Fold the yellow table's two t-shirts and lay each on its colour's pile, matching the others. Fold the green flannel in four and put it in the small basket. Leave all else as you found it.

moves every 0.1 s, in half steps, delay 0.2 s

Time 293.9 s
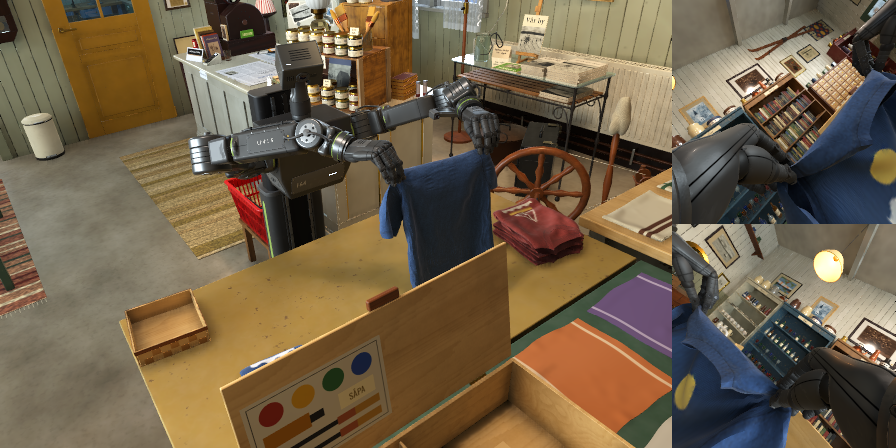C531 R519617492556576467566435462000t515534606i518545606m504541605r489538602l476539592e410617539 L569619522509576436490565576000t513464605i518453607m503455607r490462603l477460592e574625638

hold
hold
hold
hold
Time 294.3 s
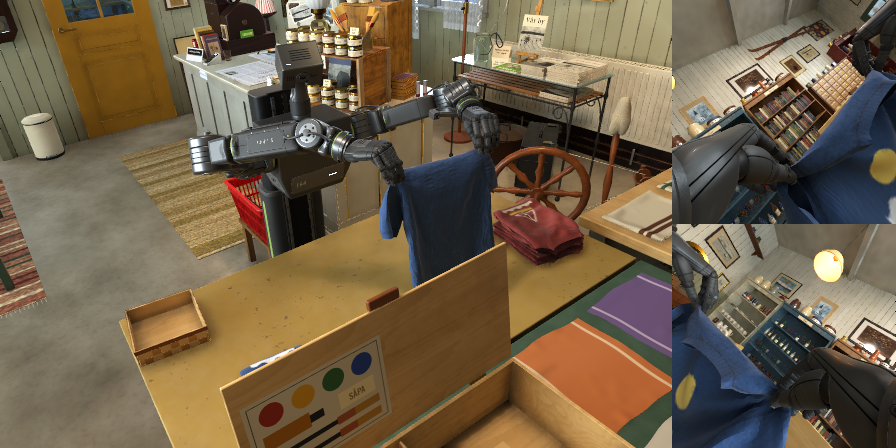C531 R519617492556576467566435462000t515534606i518545606m504541605r489538602l476539592e410617539 L569619522509576436490565576000t513464605i518453607m503455607r490462603l477460592e574625638

hold
hold
hold
hold
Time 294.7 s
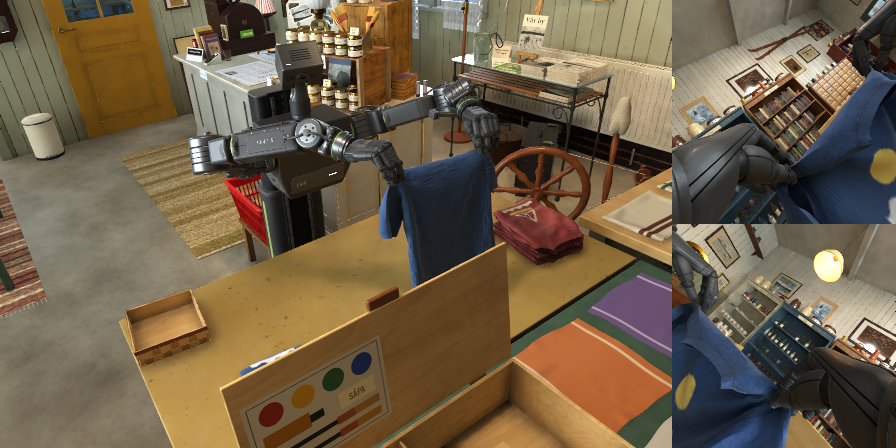C531 R519617492556576467566435462000t515534606i518545606m504541605r489538602l476539592e410617539 L569619522509576436490565576000t513464605i518453607m503455607r490462603l477460592e574625638

hold
hold
R498514502502500502500 L498514502502500500500
R498530504502500504500 L498530502504500500500
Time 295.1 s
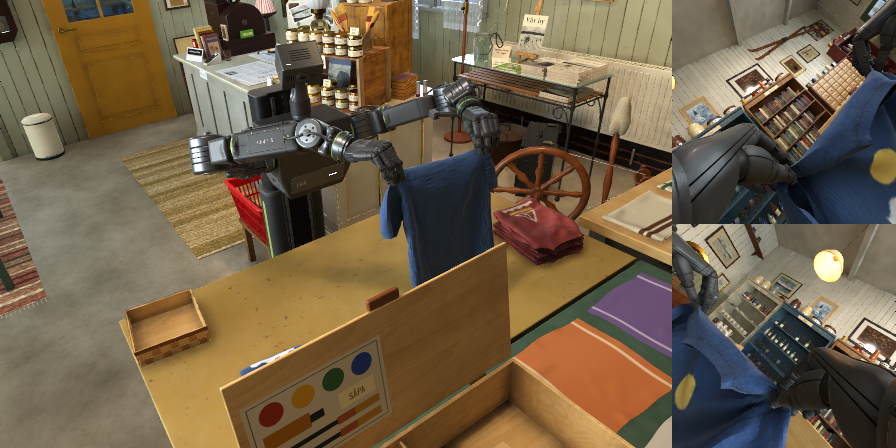C531 R519617492556576467566435462000t515534606i518545606m504541605r489538602l476539592e410617539 L569619522509576436490565576000t513464605i518453607m503455607r490462603l477460592e574625638

R498542504504500504500 L498542504506500502500
R498544504504500504500 L498544504506500502500e506512502
R498546506504500506500 L496546506506500502500e504506500
R498546506504500506500 L496544506506500500500e504510502
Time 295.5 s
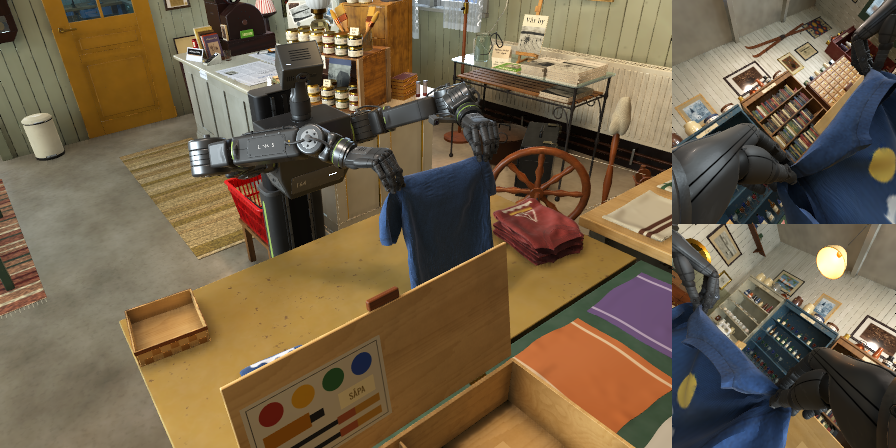C531 R519623492554578469567437461000t515534606i518545606m504541605r489538602l476539592e410618539 L569624522508578438490563577000t513464605i518453607m503455607r490462603l477460592e574627639

R496546508504500506500 L496546506508500500500e504512500
R496546508504500508500 L494546508508500500500
R492548512504500508500 L492548512510500502500
R489548518506500510500 L489548518512500502500
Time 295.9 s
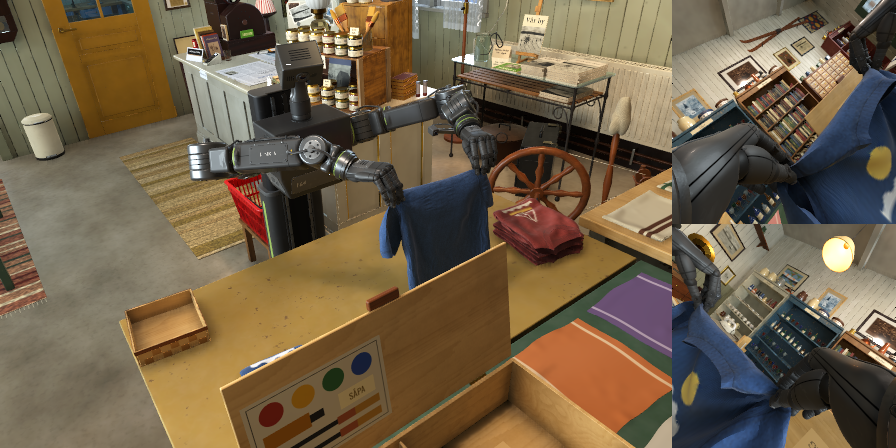C531 R519631493551581471570441459000t515534606i518545606m504541605r489538602l476539592e409620538 L568633523508581441490559580000t513464605i518453607m503455607r490462603l477460592e575629640

R485548526506500510500 L485548524512500502500
R481548533506500512500 L479548531514500500500
R477550539508500512500e482502501 L475548539514500500500
R472550545508500512500 L472548545514500502500
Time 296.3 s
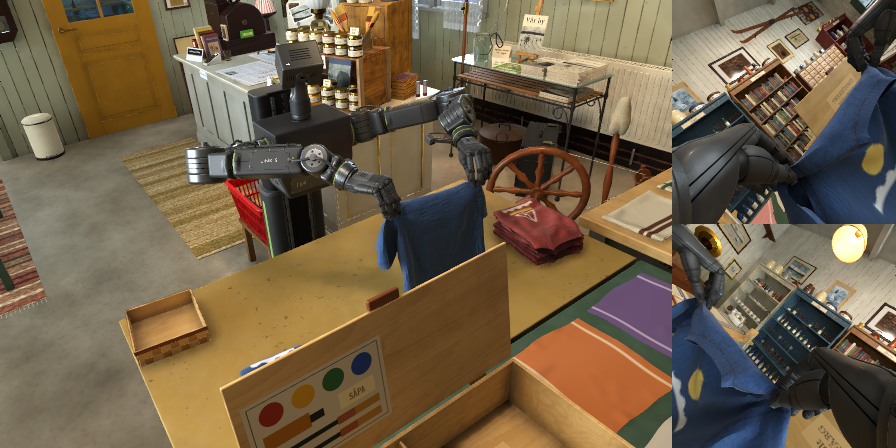C531 R517639495547584473573446458000t515534606i518545606m504541605r489538602l476539592e407622537 L567641526507584446489554583000t513464605i518453607m503455607r490462603l477460592e577631641

R470548549508500512500 L468548549514500502500
R468550551508500512500 L468548551516500503500
R470548551508500512500 L468548549516500503500
R470548549508500512500 L470546547514500502500e505504522
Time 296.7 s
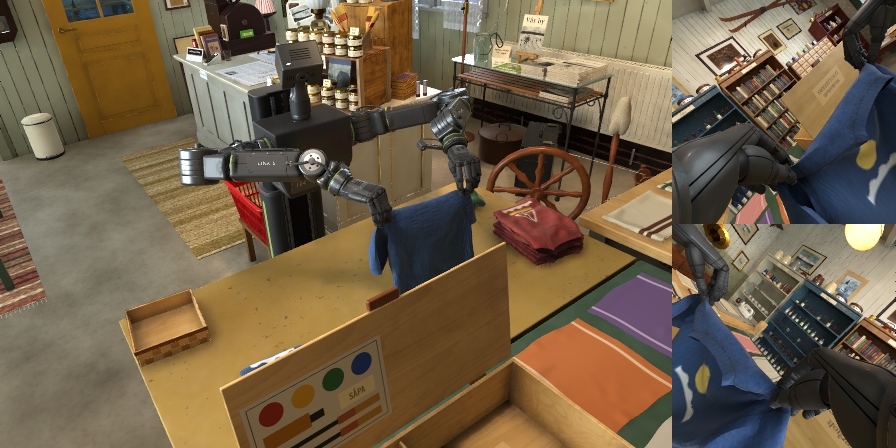C531 R512649504540589477577454455000t515534606i518546606m504541604r489538602l476539592e403623537 L561651534506589454488546588000t513464605i518453607m503455607r490462603l477460592e578633646

R472546547508500512500 L470546545514500502500
R472544547506500512500 L472544545514500502500
R472542547506500512500e488502504 L471542543512500500500
R472542545506500510500e488502504 L473540543512500500500
